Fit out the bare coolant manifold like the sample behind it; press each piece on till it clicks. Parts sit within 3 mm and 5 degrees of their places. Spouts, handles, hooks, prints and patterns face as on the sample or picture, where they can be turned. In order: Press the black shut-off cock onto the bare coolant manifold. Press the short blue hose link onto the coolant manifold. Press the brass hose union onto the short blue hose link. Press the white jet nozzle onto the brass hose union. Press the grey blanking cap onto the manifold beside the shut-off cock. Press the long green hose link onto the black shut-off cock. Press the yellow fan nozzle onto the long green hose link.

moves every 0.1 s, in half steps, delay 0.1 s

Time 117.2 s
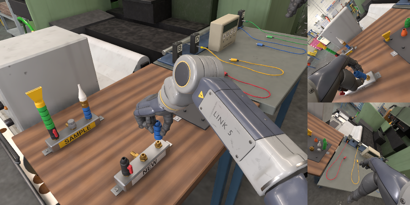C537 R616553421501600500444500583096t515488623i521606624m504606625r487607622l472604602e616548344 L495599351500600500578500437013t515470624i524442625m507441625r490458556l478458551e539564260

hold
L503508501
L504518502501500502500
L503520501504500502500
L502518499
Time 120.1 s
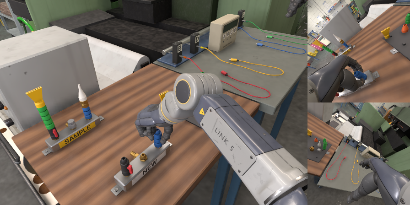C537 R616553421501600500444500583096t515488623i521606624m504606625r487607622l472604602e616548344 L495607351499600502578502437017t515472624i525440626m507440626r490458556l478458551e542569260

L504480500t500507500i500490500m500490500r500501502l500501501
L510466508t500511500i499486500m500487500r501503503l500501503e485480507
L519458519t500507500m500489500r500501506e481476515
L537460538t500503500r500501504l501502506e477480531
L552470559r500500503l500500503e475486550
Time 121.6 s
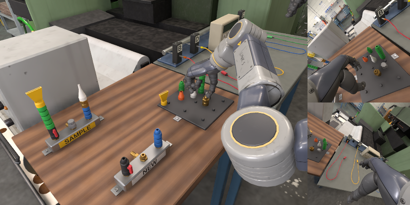C537 R616553421501600500444500583096t515488623i521606624m504606625r487607622l472604602e616548343 L533601397500600500578500437042t515481624i524425625m507425625r490460566l479461559e535563302

L534520535
L519514519
L509506506
hold
L502500499
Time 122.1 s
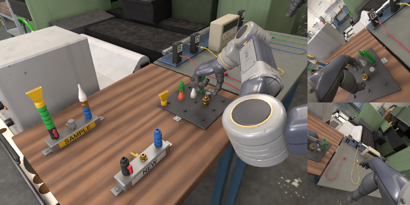C537 R616553421501600500444500583096t515488623i521606624m504606625r487607622l472604602e616548343 L539605404500600500578500437042t515481624i524425625m507425625r490460566l479461559e538564311

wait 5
L502498499
hold
hold
L502514499t500496500i500505500m499505500
L502528499
L502534499t500496500i500505500m500505500
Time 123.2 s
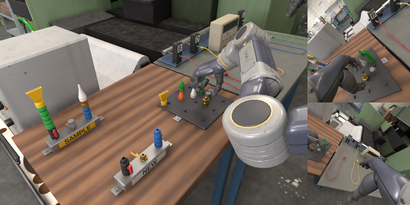C537 R616553421501600500444500583096t515488623i521606624m504606625r487607622l472604602e616548343 L539607404500600500578500437040t515481624i524425625m507426625r490460566l479461559e538565311

L502532499t500497500i500505500m500505500
L503524498t500497500i500505500m500505500
L504514500t500497500i500505500m500505500
L503506501t500497500i500505500m500505500
Lt500496500i500505500m500505500
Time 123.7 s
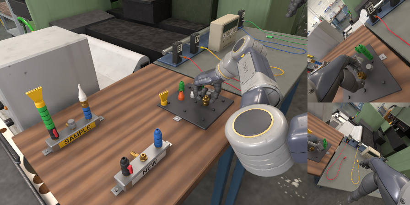C537 R616553421501600500444500583096t515488623i521606624m504606625r487607622l472604602e616548343 L539614404500600500578500437027t515476624i524434625m506434625r490460566l479461559e540568310

Lt500496500i500505500m500505500
Lt500496500i500505500m500505500
Li500502499m500501499
L503496498t501488497i499505498m500504498r500499498l500500499
L503490498t502479494i498508497m500508496r500500497l500500497e495490503
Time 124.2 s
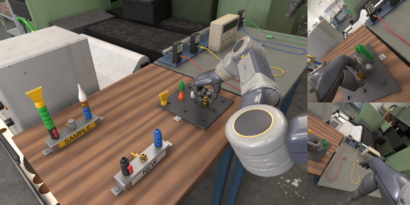C537 R616553421501600500444500583096t515488623i521606624m504606625r487607622l472604602e616548343 L539615404500600500578500437020t515474625i524439626m506439626r490460566l479461559e540569310

L501482497t502477492i498510496m499510495
L497476492t502476492i498512496m499512495r500500497
L490470485i498513496m499513495r500500497l501499498
L479466471l501499498
L467466457t502476492r500500497l501499498
